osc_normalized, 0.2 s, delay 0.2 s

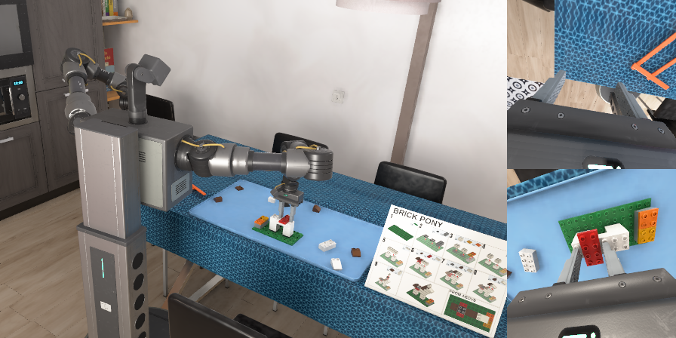R 348 -484 93, 0 -1 -100, 17 99 -1, 38. L 450 350 188, 0 0 -100, -17 -99 0, 85. Base. Camera -1214 -964 1025, 84 34 -41, 40 -91 7

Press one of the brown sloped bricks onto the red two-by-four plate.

[0.093, -0.106, 0.092, 0.010, -0.002, 0.070, 0.21, 0.000, 0.000, 0.000, 0.000, 0.000, 0.000, -0.55, 0.000, 0.000, 0.000]
